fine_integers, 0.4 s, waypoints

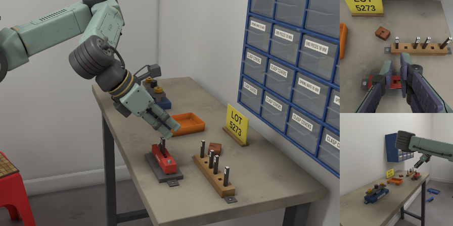R 534 -361 118, 65 -23 -73, -33 -94 0, 13. Base. Camera 22 -990 508, 58 71 -40, 78 -62 3
53405,-36144,11802,27669,-4693,11035,1255,0,0,0

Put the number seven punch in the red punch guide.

57071,-51146,10939,27365,-4647,11627,1257,-8,2,-2
